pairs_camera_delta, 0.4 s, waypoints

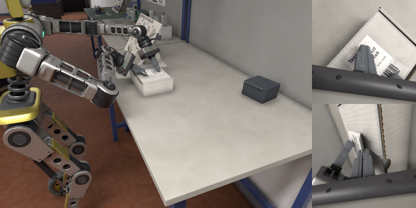R -71 -169 1119, 80 29 53, -48 83 28, 0. L 8 -184 1144, 45 89 11, -63 41 -66, 0. Base. Camera 528, -1 -85 -52

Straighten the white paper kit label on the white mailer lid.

R: position x=+0 y=+0 z=+0 rotation rx=+0.0 ry=+0.0 rz=-0.1 grip=+1 | L: position x=+0 y=+2 z=+1 rotation rx=+0.0 ry=+0.0 rz=+0.0 | base forward=+0 left=+0 turn_left=+0.0
